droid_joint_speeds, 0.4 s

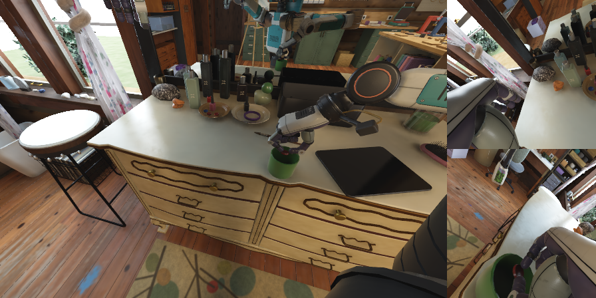R joints 81 112 -79 134 109 -51 -29, 319 -350 957, 1 0 -100, 71 71 0, 0, tips 17 33 104, 19 62 105, 7 33 73, -8 29 67, -17 31 59. L joints 122 2 -77 66 75 -97 63, 577 -105 1238, 0 0 -100, -100 0 0, 93, tips 15 10 122, 21 -103 119, 4 -105 123, -13 -106 119, -28 -102 98. Torso joints 344. Camera 131 -42 1263, 63 -37 -68, -51 -86 0

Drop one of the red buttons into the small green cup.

[0.00, 0.01, -0.01, 0.01, 0.01, 0.01, -0.02, 1.00, 0.000, -0.003, 0.002, -0.002, 0.003, 0.002, 0.000, 0.000, 0.006, 0.001, 0.000, 0.007, -0.001, 0.000, 0.002, 0.00, 0.00, 0.00, 0.00, 0.00, 0.00, 0.00, 0.00, 0.000, 0.000, 0.000, 0.000, 0.000, 0.000, 0.000, 0.000, 0.000, 0.000, 0.000, 0.000, 0.000, 0.000, 0.000, 0.000]
